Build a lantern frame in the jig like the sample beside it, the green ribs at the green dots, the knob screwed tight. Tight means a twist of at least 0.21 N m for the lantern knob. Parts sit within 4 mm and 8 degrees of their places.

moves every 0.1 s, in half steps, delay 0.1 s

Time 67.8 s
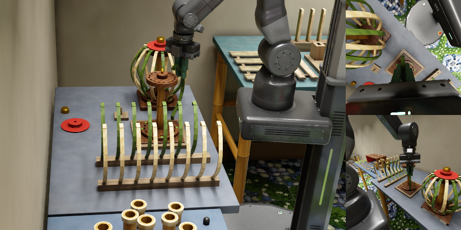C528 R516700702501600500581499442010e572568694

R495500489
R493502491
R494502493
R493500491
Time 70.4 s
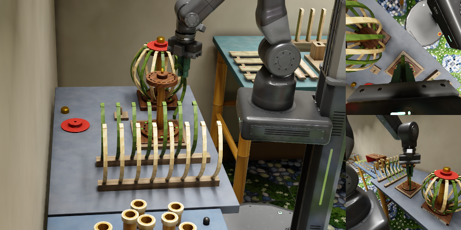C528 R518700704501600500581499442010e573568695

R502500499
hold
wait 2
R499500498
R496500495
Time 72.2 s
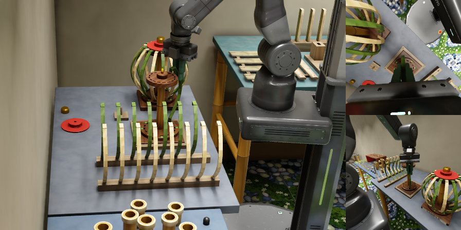C528 R514701699501600500581499442010e570569693

R497504497
R499506498
R499508498
R500500500500500500500
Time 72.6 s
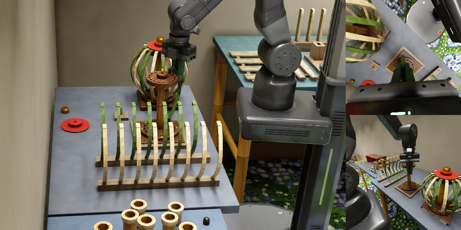C528 R514701698501600500581499442010e569569692

R500500500498500501500
R500500500
hold
hold
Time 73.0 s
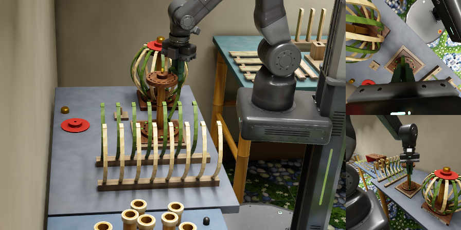C528 R513701698501600499581499442010e569569693

hold
R509496510
R518494522
R525494530
R524498529
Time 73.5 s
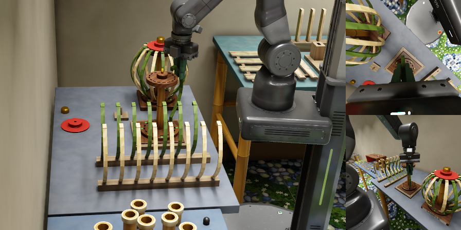C528 R516700701501600499581499442010e571568694

R515500519
hold
hold
hold
hold
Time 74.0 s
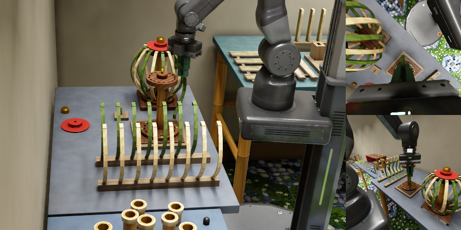C528 R518700704501600500581499442010e573568695

R499500498
R496500495
R493500491
R493500491
R493500491
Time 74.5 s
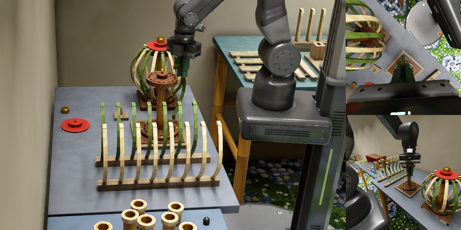C528 R517700703501600500581499442010e573568695

R493500491
R495502491
R495502491
R493500491
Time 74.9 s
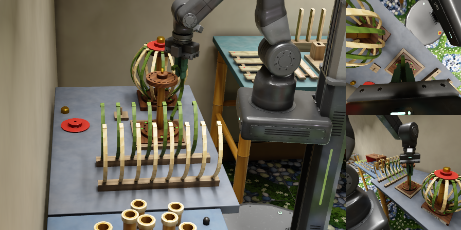C528 R516700701501600500581499442010e571568694

R493500491
R493500491
R493500489
R493500491
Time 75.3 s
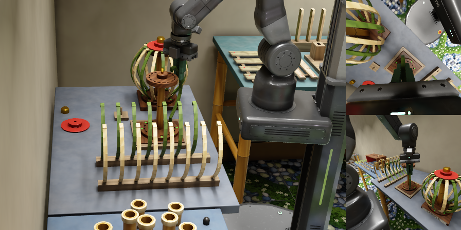C528 R514700699501600500581499442010e570569693

R496502495
R499504498
hold
R500506500
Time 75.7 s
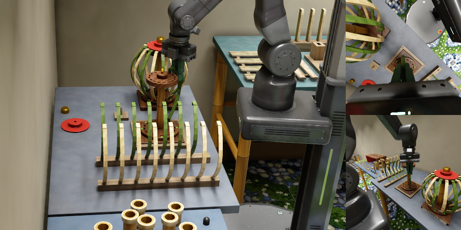C528 R513701698501600500581499442010e569569693

R500510500
R500500500
hold
hold
hold
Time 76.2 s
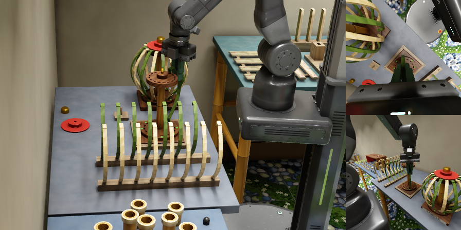C528 R513701698501600500581499442010e569569693

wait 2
R505494505
R511490509
R520492519
R524496527
